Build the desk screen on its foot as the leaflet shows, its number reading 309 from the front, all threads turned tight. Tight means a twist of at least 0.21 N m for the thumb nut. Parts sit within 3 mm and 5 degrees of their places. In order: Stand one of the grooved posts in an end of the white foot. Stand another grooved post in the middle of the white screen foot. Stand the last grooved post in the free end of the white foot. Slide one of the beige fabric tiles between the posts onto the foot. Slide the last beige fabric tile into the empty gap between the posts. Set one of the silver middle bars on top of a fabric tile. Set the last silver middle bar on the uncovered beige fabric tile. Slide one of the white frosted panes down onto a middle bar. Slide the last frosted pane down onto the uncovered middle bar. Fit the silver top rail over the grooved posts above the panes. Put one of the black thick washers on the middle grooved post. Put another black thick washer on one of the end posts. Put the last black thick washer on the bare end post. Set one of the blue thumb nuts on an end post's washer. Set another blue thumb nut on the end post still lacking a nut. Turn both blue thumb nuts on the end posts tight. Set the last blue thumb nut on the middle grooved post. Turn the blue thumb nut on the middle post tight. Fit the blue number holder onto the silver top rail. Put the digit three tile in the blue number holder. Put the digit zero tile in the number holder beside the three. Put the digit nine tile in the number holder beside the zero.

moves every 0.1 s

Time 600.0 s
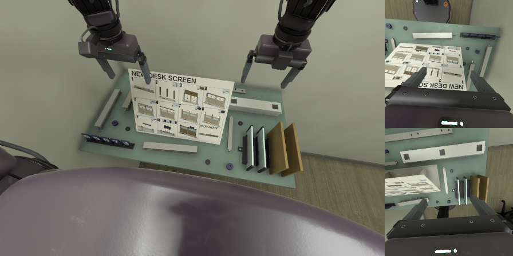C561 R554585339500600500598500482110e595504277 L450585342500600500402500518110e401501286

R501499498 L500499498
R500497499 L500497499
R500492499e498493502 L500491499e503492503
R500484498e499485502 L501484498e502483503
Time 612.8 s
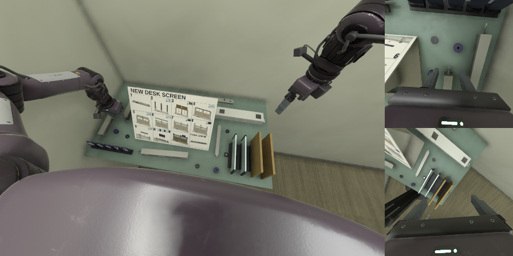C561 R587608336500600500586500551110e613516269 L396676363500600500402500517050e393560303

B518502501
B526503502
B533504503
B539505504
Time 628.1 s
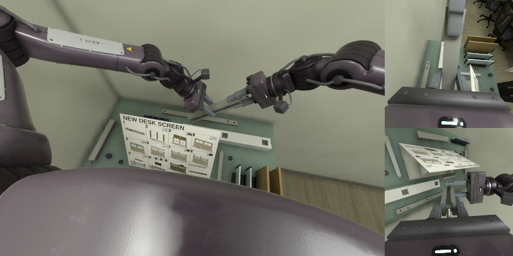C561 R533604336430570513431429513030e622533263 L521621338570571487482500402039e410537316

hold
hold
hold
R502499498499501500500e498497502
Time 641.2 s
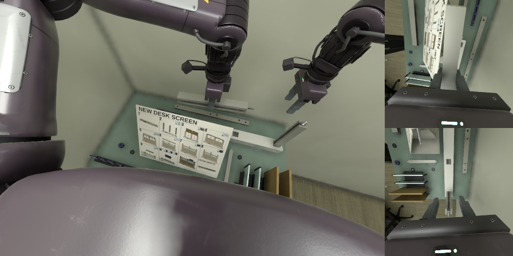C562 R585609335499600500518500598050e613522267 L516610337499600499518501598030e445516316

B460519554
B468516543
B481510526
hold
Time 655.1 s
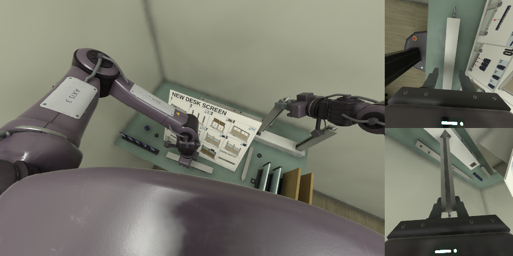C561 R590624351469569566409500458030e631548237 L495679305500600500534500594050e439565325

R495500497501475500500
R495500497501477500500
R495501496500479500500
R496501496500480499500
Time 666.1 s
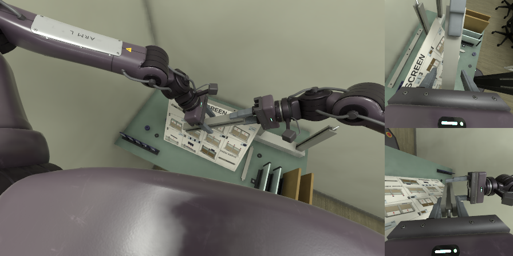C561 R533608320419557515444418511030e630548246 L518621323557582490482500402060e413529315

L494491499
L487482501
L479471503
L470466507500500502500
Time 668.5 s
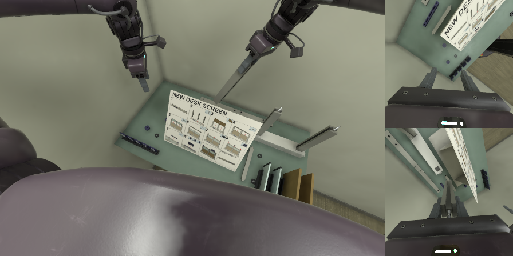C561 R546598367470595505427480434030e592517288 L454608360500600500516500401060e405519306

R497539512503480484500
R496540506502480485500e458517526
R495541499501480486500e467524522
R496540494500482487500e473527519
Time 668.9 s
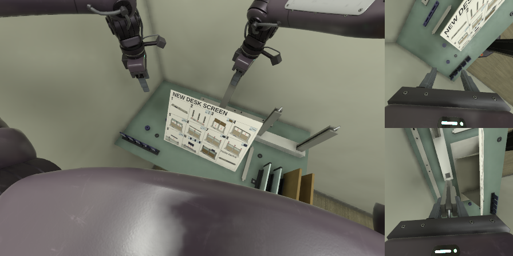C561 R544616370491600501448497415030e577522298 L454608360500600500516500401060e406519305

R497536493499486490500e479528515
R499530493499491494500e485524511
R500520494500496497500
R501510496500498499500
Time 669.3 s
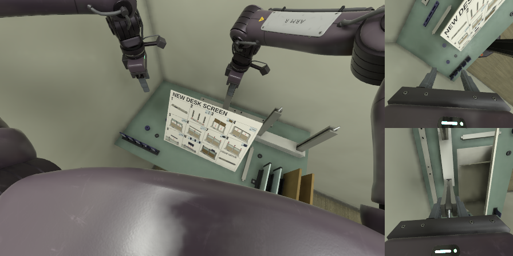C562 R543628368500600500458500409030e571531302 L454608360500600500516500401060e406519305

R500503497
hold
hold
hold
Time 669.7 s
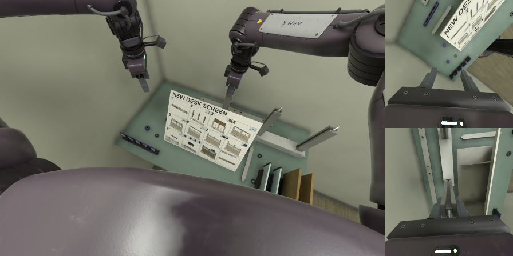C561 R542628369500600500459500409030e571531302 L454608360500600500516500401060e406519306

hold
hold
R503499497 L503499497
R504499497
hold
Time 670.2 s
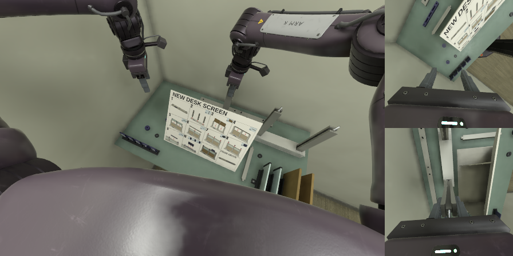C561 R543628368500600500459500409030e571531302 L455608359500600500516500401060e406519306

hold
hold
R500501497
R500504497500501500500e499510502
R500507497e499514503
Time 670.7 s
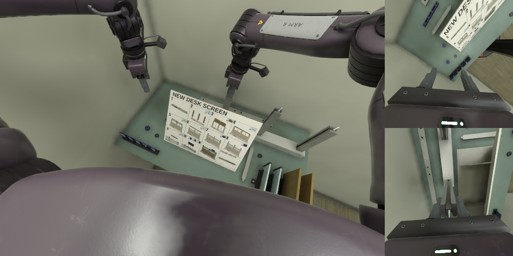C561 R543629368500600500458500409030e572533302 L455608359500600500516500401060e406519306

R501508498
R501509498
R501509498
R501511497
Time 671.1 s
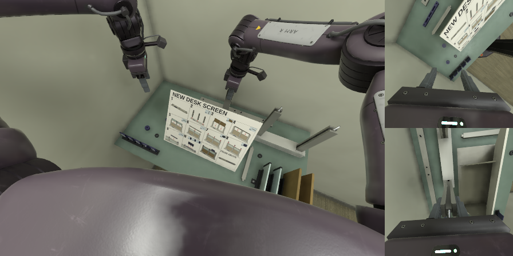C561 R543634368500600500458500409030e571536303 L455608359500600500516500401060e406519306

R501512497
R501512498
R501510498
R501506498
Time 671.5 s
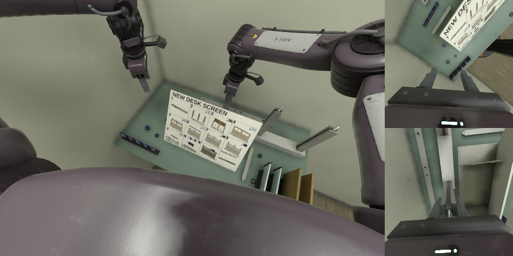C561 R543640368500600500458500409030e571540304 L455608359500600500516500401060e406519306

R501503498
hold
hold
hold
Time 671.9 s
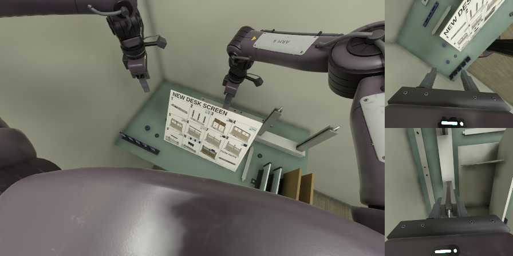C561 R543641368500600500458500409030e570540304 L455608359500600500516500401060e406519306

L501499499
R501500497500500500520
hold
hold
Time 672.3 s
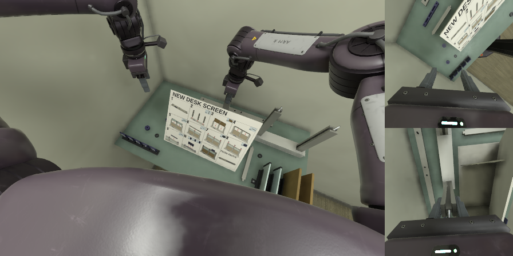C561 R543641368500600500458500409038e571540304 L455608360500600500516500401060e406519306

R501500498
hold
hold
R501498498 L502499497
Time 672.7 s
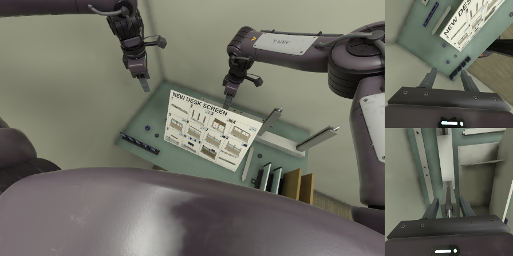C561 R543641368500600500458500409050e570540304 L455608360500600500516500401060e406519306

R501493498 L505502494500498500500
R502487497 L510505489500494500466
R506477495 L518511479500489500500
R511469492500501500500 L527515470500484500500
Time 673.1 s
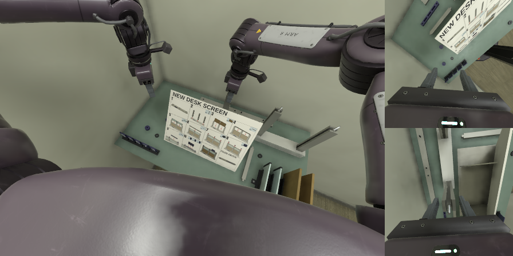C561 R544633367500600500458500409050e573537303 L461612353501600500528500404049e406520306

R519466486500502500500 L533520463500480500500
R528468480500502500500 L538523459500477500500
R535473473500502501500 L540524457500476500500e522511517
R537479468500502501500 L539524458500476500500e527511518
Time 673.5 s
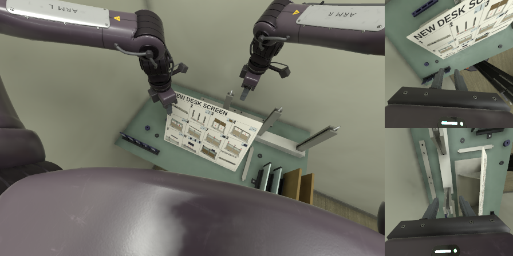C561 R557621359499600500455500411050e586527296 L477622337500600500559500419026e411525312

R538482466500502500500 L539524458500475500500e530513519
R538483464499502500500 L538525457500475500500e534515519
R539484465499502500500 L537524458500476500500
R538484468500502500500 L537524458500476500500
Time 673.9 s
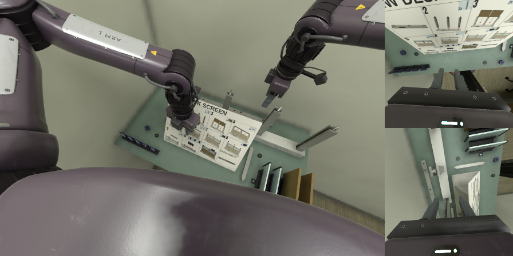C561 R573613345499600500453500412050e604521282 L494633319500600500584500446026e425531321

R536484472500502499500 L537524458500476500500
R532486477499502499500 L538525458500475499500
R522490485 L537524459500475499500
R512494491 L535524459500476500500
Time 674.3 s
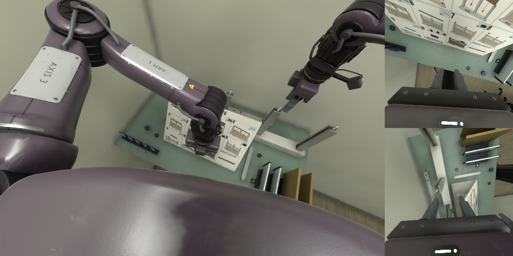C561 R585608337500600500451500413050e613520271 L510644301500600500598500480026e446542326

R504497496 L532522463500479500500
R500498498500501500500 L527518468500482499500
L518512478501487499500e527513494
L510508486501492500500
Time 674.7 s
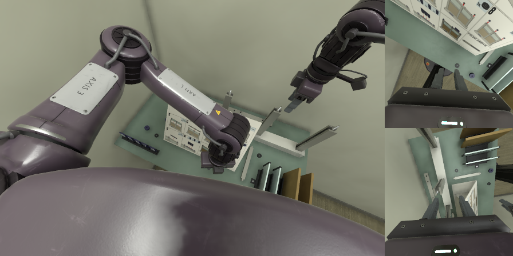C561 R586608336499600500450500413050e613520269 L521652289500600500600500504026e463553324

L504503493500496500500
hold
L499499499
hold
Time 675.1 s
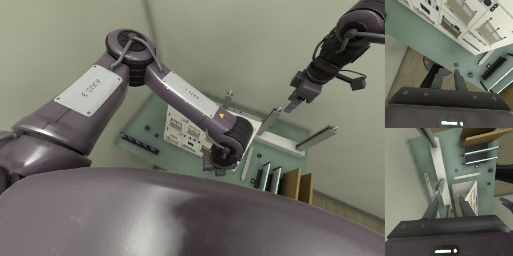C561 R586608336500600500450500413050e614520269 L522653288500600500600500507026e466554323

L499500499
hold
R498499499 L498500499
R497498500 L497500500
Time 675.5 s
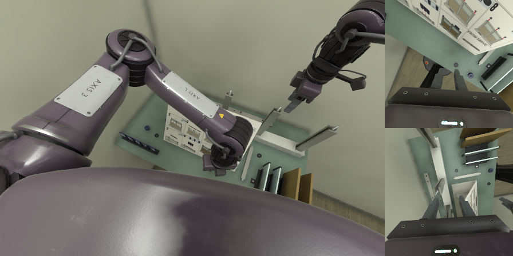C561 R586608336500600500450500413050e613520269 L522653288500600500600500506026e465554323

hold
hold
L498499499
hold
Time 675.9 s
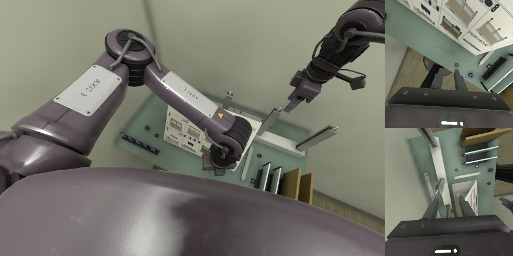C561 R586608336500600500450500413050e613520270 L522653289500600500600500506026e465554323

B500499498
B502493490
B505483477
L502500499 B509472462
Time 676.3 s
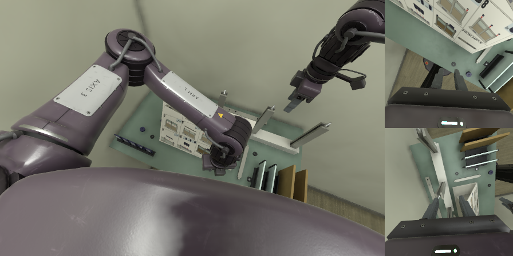C561 R587607337501600500450500413050e614520271 L523653289501600500600499506026e465554323

B511463449
B513455439
B514450433
B514448430
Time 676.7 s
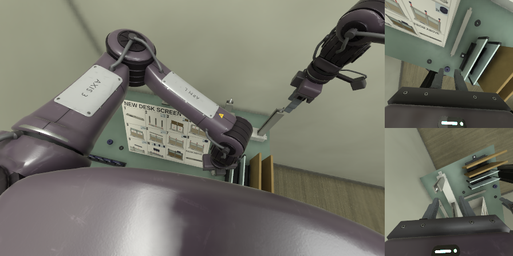C562 R586608336499600500450500414050e609520271 L522653288500600500600500506026e460554321

B514449430
R495497496 B513452433
B512457440
B510464451
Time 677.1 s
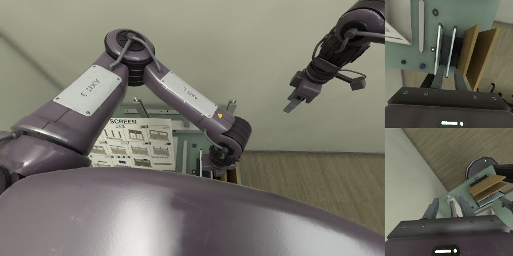C561 R585608336499600500450500413050e609520271 L521653288499600500600501506026e459554322

B508473463
B505484477
B502494491
hold
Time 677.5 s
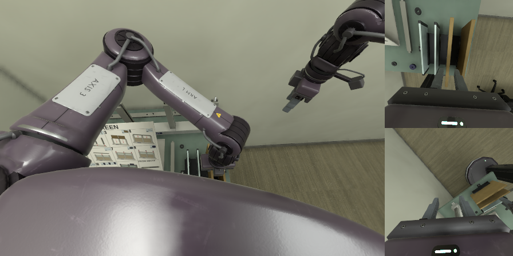C561 R584608336499600500450500413050e611519270 L520653289499600500600501506026e462553324

hold
hold
R504501499500500500500
hold
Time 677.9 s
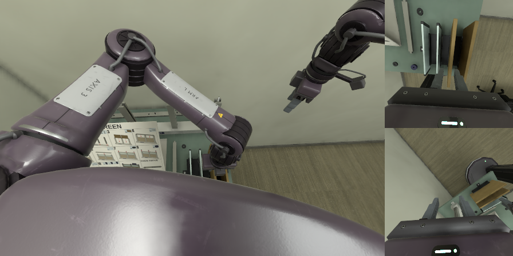C561 R586608336500600500450500413050e614520270 L522653289500600500600500506026e466554323

hold
hold
hold
hold
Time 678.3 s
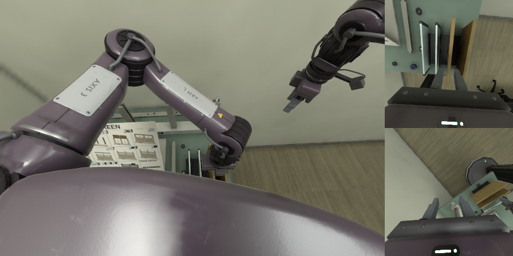C561 R585608336500600500450500413050e613520270 L522653289500600500600500506026e465554323

R498499499 L499503499
L500507500
L500514500
L500521500
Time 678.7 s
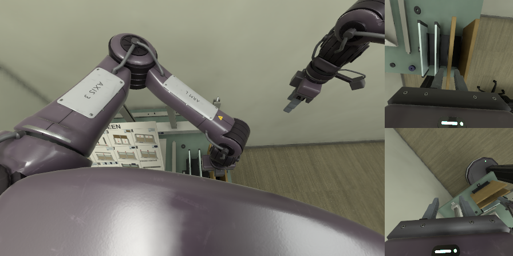C561 R586608337500600500450500413050e613520270 L522658289500600500600500506026e466556323

L499525500
L498526500
L498522499
L498516499500500500474
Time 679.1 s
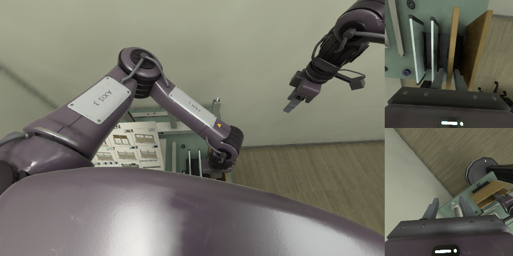C561 R586608337500600500450500413050e613520270 L522668289500600500600500506026e467562322

L499509499
L499504499
hold
hold
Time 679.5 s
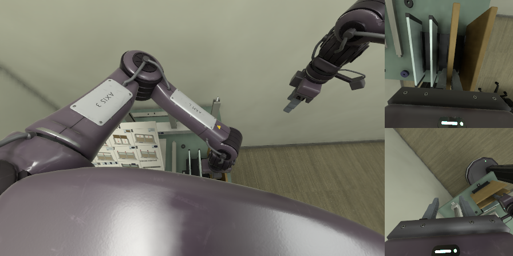C561 R586608337500600500450500413050e613520270 L522670289499600500600501506010e467564322

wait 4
L499499499
hold
hold
L499493499
L499485499
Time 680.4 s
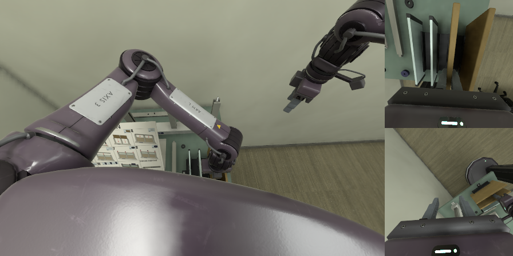C561 R586608337500600500450500413050e613520270 L522668289500600500600500506010e467563322

L498473501501499500500
L496464503501497500500
L491459510500491500500e484474507
L485460518500486500500
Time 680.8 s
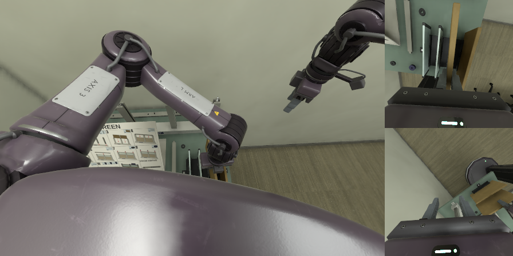C561 R586608337500600500450500413050e613520270 L520652293500600500599500516010e462555324

Re498501504 L477464527500480500500e466471507
L472469534500474500500e460468505
L471471537500471500500e456475502
L471472537500470500500e458476498
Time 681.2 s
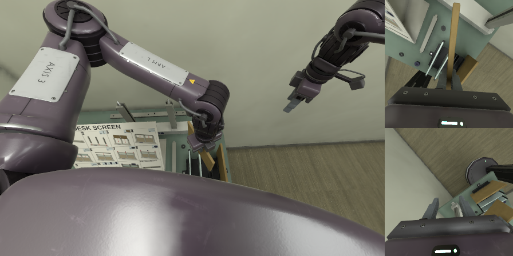C561 R586608336500600500450500413050e613520270 L508639307500600500585500553010e445542326

L471472538500469500500e462473494
L471471538500468501500e465471491
L471471538500467501500e468474489
L470471538501468500500e469478487
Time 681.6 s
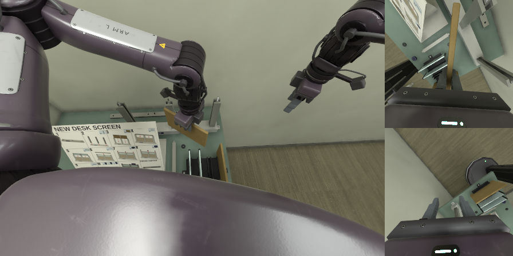C561 R586608336500600500450500413050e614520269 L496626325500600500549500587010e429531322

L469471537501469500500e473479486
L469472535500469500500e477482486
L472474531500472500500e483486488
L476477527500477501500e489486490
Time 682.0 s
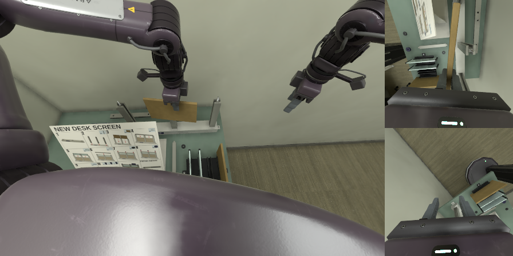C561 R586608336500600500450500413050e614520269 L483615339500600500507500600010e418523315

L483483519500484501500e495489493
L490490510500490500500e498495497
L495496503501495500500
hold
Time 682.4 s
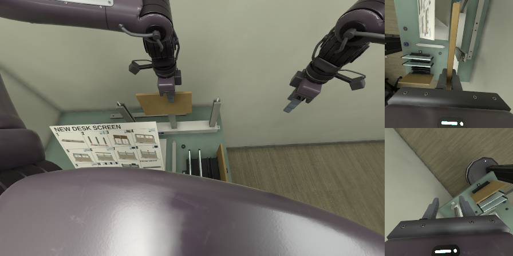C561 R586608336500600500450500413050e614520269 L479612344500600500493500600010e415520312

hold
L500499499
B500501500
B498509500
B495522500
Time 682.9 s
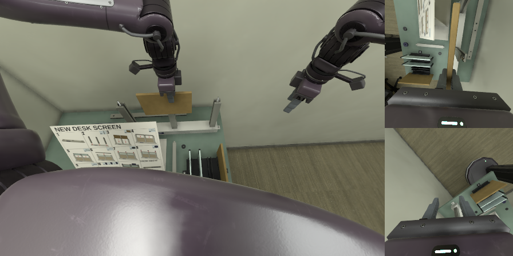C561 R586609336500600500450500413050e612520269 L479611344500600500493500600010e414520313

B492534500
B490540501
B491536501
B494525501
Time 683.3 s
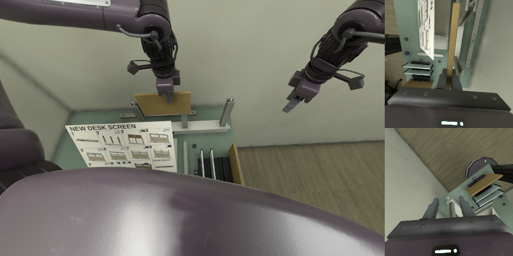C561 R585608336500600500450500413050e615520270 L479612344501600500493500600010e415520312

hold
hold
hold
hold
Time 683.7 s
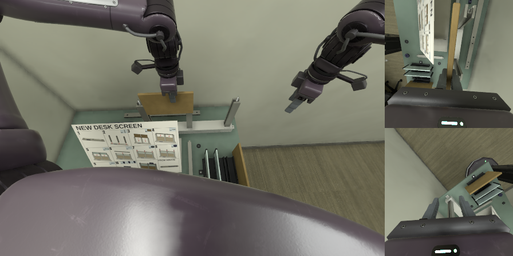C561 R587609336500600500450500413050e614520269 L481612344500600500494500600010e416520313

hold
hold
hold
hold
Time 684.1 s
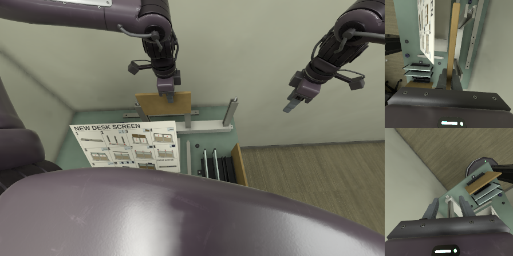C561 R586608336500600500450500413050e614520270 L479612344501600500493500600010e415520312

R504501499
hold
R502501497 L502497500
R496503494500503500500 L497494502
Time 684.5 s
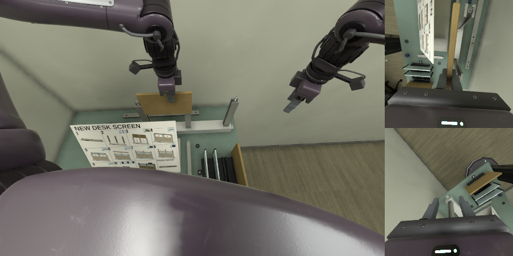C561 R586609336500600500450500413050e613520269 L479611344500600500493500600010e414520312

R490507489500506500500 L491490506
R485516481500511500500 L486486511
R481523474501515500476 L485485514
R479529469500518500500 L488488513
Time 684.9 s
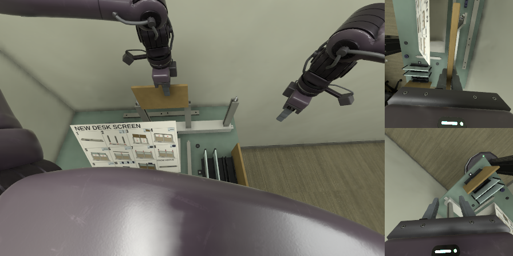C561 R582614330500600500439500420050e617524267 L476607348500600500493500600010e413518311

R478532466500521500500 L492493508
R477533465500522500500 L497496504
R476533465500521500500e502514505 L499498501
R476534464500521500500e500513507
